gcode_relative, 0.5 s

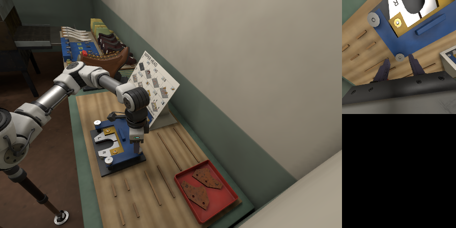R 638 -49 125, 0 0 -100, 23 97 0, 51. Base. Camera 533 -443 649, 39 65 -65, 91 -40 15

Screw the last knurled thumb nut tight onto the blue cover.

G91 G1 X-81.0 Y16.3 Z68.0 A-0.1 B-0.1 C0.0 S109.5
